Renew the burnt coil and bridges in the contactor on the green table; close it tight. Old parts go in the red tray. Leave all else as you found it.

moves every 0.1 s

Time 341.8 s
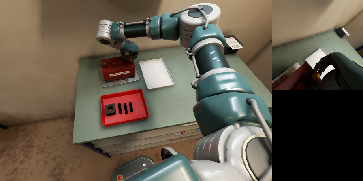C558 R495627378499600500590500544020t515529624i523564625m506564625r490542557l478541551e547556333 E476557

R501499498500553500500
R500499497499553500500r499501499e460504500
R501500497499553500500e460493498
R501498498500553500500e463497497
R501498499500547500500e471504495
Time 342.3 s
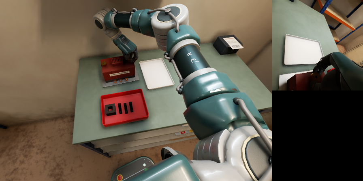C558 R495626378500600500591500459020t516529624i523563625m506563625r490543556l478542551e528557332 E476557

R501499498500527500500
R500498498501509500500
hold
hold
R501498498500499500500t501507498i500497499m500498499
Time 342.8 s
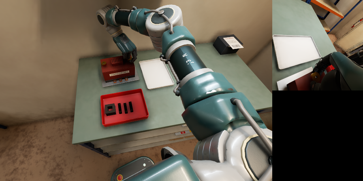C558 R495626378500600501579501438020t515529624i523563625m506563625r490543556l478542551e524557332 E476557

R501498498500496500500t500502500i500499500m500499500
R501499498500478500500t500499500i500501500m500501500
R500499498501458500500t500499500i500502500m500502500
R500499498501449500500t499499500i500503500m500503500e519481503
R499499498500447499500t499498500i500503500m500503500
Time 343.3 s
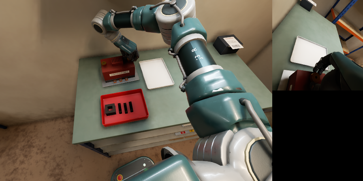C558 R495626378499600501599501484024t516526624i524565625m506565625r490543556l478542551e530551333 E476557

R499499498500446499500t499494500i500508500m500507500r500499502l500499501e526480500
R499500499501446500500t500493500m500507500r501497503l501497503
R500500499501447500500t500496500r500498506l500499504e535482497
R500500498500447500500r500499504l500499503
R499499498500447500500r500500503l500501504e546497494
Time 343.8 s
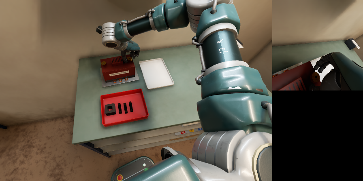C558 R495626378500600500560500580038t515520624i524573625m506573625r490540561l478540555e547542332 E476557

R499499498500447500500r500500502l501499504
R499500499500447500500r500500502l501499504
R499499499501448500500r500500502e546512488
R499500499501449500500r500500502
R500500499500451501500r500500502
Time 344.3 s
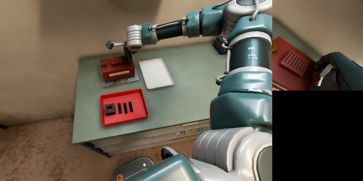C558 R494627378501600500469500595038t515520624i524573625m506573625r490540564l479539559e571545327 E476557

R500499500500459501500r500500502
R500498500500467501500e509496495
R499499500500471500500
R499499500501474500500
R500499500501484501500
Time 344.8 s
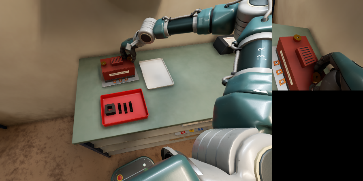C558 R494626378500600501422500563038t515520624i524573625m506573625r490540566l479539559e577544324 E476557

R500499499
R500499498500499500500
hold
hold
R499500499t500503500i500498500m500498500
R499500499499500499500t500509500i500492500m500492500
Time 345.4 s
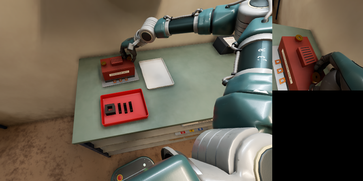C558 R494626378500600500421499561038t515520624i524573625m506573625r490540566l479539559e577545323 E476557

Rt500512500i500489500m500489500e501505500
R499499497t500505500i500495500m500495500
Rt500504499r500500499
R499499498500502500500t501507498i499500499m500500499r500500497l500500498e502506500
R499500498500512500500t501509497i499497499m500497498l501500497e502508500
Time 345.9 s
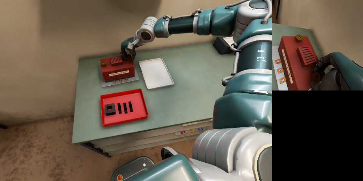C558 R494626378501600499421501562022t515528624i524565625m506566625r490540565l479539559e578547323 E476557

R499500498500524500500r500500497e502510500
R499499498501530500500t502510498i500495499m500495499r500500497l501501497
R499499499501535500500r500500497
R499499499500542500500r500500497l500500498
R499499499500548500500i499495499r500500497l500500498
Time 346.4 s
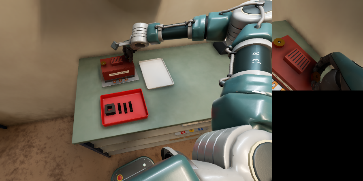C558 R494626378500600500468500595020t514530624i524564625m507565625r490540560l479540555e575550325 E476557

R499499499500551499500t502510497m499495498l500500498e463501515
R500499499500553499500
R500499499500554499500r500501498l500501498
R500499498500554499500e453508511
R500499498500554499500
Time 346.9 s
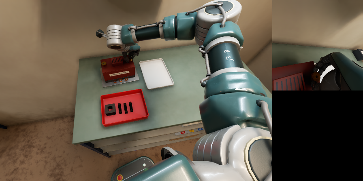C558 R494626378500600500559500581019t514530624i524564625m506564625r490540557l479540552e554553332 E476557

R501499498499554499500r499502499l500501499e457510505
R501499498499554500500
R501499498500554500500e461511501
R501499498500554499500e459502499
R501499497499553499500m501498499r500501499e459495497
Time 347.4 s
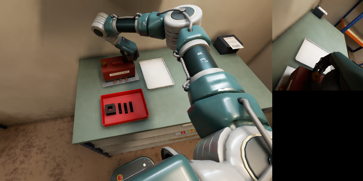C558 R495626378500600500600500505019t515530624i524564625m506563624r490542556l478541551e534557333 E476557

R500498498500553500500e463502496
R500498498501545500500
R501498498500525500500
R501498498500508500500
hold
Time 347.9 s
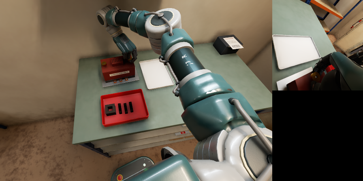C558 R495626378500600499578499438019t514529624i524564625m507564624r490543556l478541551e524559332 E476557

hold
Rt501507499i499497499m500499500
R501498498500495500500t500501500i500499500m500499500
R501498498500477500500t500499500i500501500m500501500
R500499498501458500500t500499500i500502500m500502500
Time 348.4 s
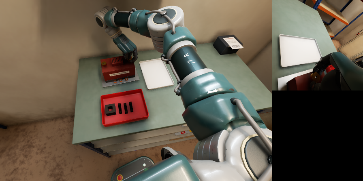C558 R495626378500600499586499448022t515528625i524564625m506564624r490543556l478541551e525558332 E476557

R500499498501448500500t500499500i500503500m500503500e520477503
R500500498500446500500t499498499i500503500m500503500
R500500498500447500500t499494499i500507500m500507500r500498502l500499502
R499500498500447500500r500499503l500499503e531482499
R499499499500447500500t501495500i500505500r500498507l501498506
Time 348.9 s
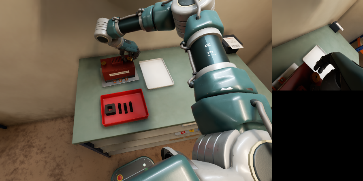C558 R495626378500600500586500550036t514521624i524572625m507572624r490541558l478540553e540546333 E476557

R499499499500447500500t501498501m500502501l500500504
R499499499500447500500l500500502e541490494
R499500498500447500500r500500502l500500502e546499492
R499500498500447501500r500500502
R500500499500448501500r500500502
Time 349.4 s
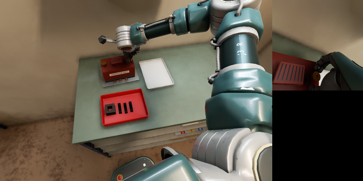C558 R494627378501600499506500600038t515520625i524573625m507573625r490540564l478540558e562543329 E476557

R500498499500449501500r500500502l501500502
R499499499500451500500r500500502e530500488
R499499499500459501500
R499499500500467501500
R500499501500472501500
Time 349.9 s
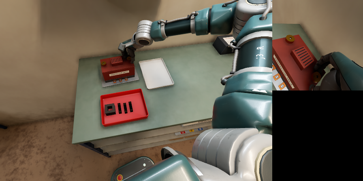C558 R494626378501600499435501576038t515520625i524573625m507573625r490540566l479540559e575543324 E476557

R500499500500474501500l500499500
R499499499501483500500
hold
R499499498500499500500
hold
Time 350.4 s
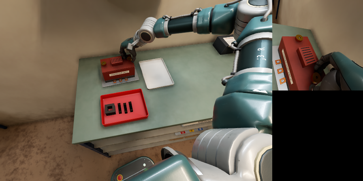C558 R494626378500600500421500562038t515520625i524573625m507573625r490540566l478539559e577544324 E476557

hold
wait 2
Rt500506500i500495500m500495500
R500500499t500512500i500490500m500489500e502507500
Rt500512500i500488500m500488500e504508499
Rt500504499i500498500m500498499
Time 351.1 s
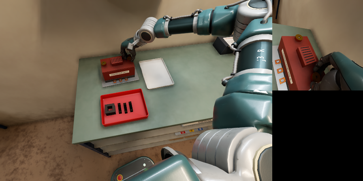C558 R494626378500600500421500562022t515528625i524565625m507564626r490540566l478539559e577546324 E476557

Rt501507497i499499499m500499498r500500498l500501498
R499499498500502500500t501511496i499497498m499497497r500500497l501500497e503505499
R499499498500512500500l501501497e504509499
R499499498500522500500i499496499r500500497l501501497e502510500
R499499499500528500500r500500497
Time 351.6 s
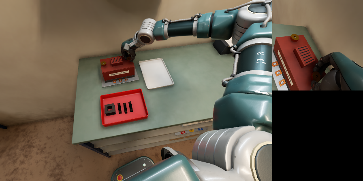C558 R494627378500600499433501574019t514530624i524565625m506564624r490540563l479540556e578549323 E476557

R499499499500534500500t502509498l500500498
R499499499501541500500i499495499r500500497l500500498
R500499499501547500500l500500498
R500499499500551500500e466501514
R500499499500553500500m500497500r500501497l500501498
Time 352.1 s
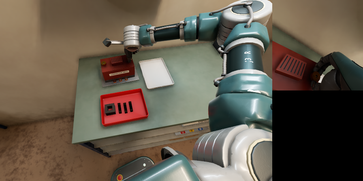C558 R494626378499600500502500600019t514530624i523565625m506563624r490540559l479540553e569551328 E476557

R500499499500554499500
R500499499499554499500e455507511
R501499499499554499500
R501498499499554499500t502511497i500496499r500501499l500501499
R501499498499555500500e458511504
